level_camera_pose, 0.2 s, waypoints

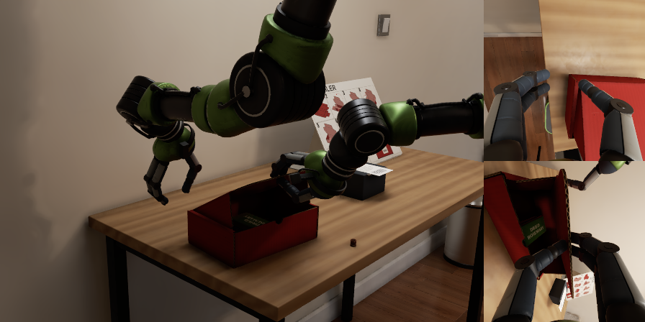R 82 327 1032, -61 32 72, -21 -95 24, 0, tips 0 -3 142, 12 11 145, -12 11 146. L -142 373 1089, -7 96 26, 78 -11 62, 44, tips 0 31 145, 12 -30 147, -12 -30 146. Base. Camera 501, 0 27 96, 100 -1 0
R521582508439532572479405524000t500500500i500500500m500500500 L465593522493596526578489562044t500500500i500500500m500500500 B500500500

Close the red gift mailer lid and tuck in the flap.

R523590506436513576491401510000t500521487i500480490m500478490 L471599538493597522577491563043
